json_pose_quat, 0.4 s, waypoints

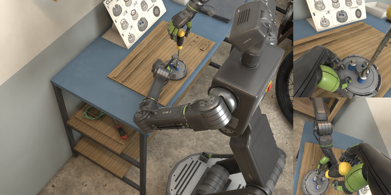R 404 -210 277, 1 -1 -100, 46 89 0, 48, tips 15 16 125, 21 78 125, 4 78 125, -12 79 122, -27 81 110. L 442 -182 57, -21 -61 -76, -94 33 -1, 11, tips 19 -28 124, 17 -64 125, 7 -44 73, -10 -41 65, -21 -39 59. Base. Camera -167 980 1434, 34 -53 -78, -84 -55 1
{"right": {"position": [0.404, -0.210, 0.277], "rotation": [0.006, 0.237, 0.971, -0.002], "gripper": 0.048, "thumb": [0.015, 0.016, 0.125], "index": [0.021, 0.078, 0.125], "middle": [0.004, 0.078, 0.125], "ring": [-0.012, 0.079, 0.122], "little": [-0.027, 0.081, 0.110]}, "left": {"position": [0.442, -0.182, 0.057], "rotation": [0.280, 0.542, -0.766, 0.203], "gripper": 0.011, "thumb": [0.019, -0.028, 0.124], "index": [0.017, -0.064, 0.125], "middle": [0.007, -0.044, 0.073], "ring": [-0.010, -0.041, 0.065], "little": [-0.021, -0.039, 0.059]}, "base": [0.000, 0.000, 0.000]}

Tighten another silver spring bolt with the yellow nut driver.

{"right": {"position": [0.405, -0.210, 0.276], "rotation": [0.006, 0.005, 1.000, -0.003], "gripper": 0.027, "thumb": [0.015, 0.030, 0.125], "index": [0.021, 0.066, 0.125], "middle": [0.004, 0.066, 0.125], "ring": [-0.012, 0.067, 0.122], "little": [-0.027, 0.071, 0.109]}, "left": {"position": [0.442, -0.180, 0.046], "rotation": [0.279, 0.546, -0.766, 0.194], "gripper": 0.013, "thumb": [0.016, -0.027, 0.124], "index": [0.016, -0.066, 0.125], "middle": [0.007, -0.044, 0.072], "ring": [-0.010, -0.041, 0.064], "little": [-0.021, -0.039, 0.058]}}
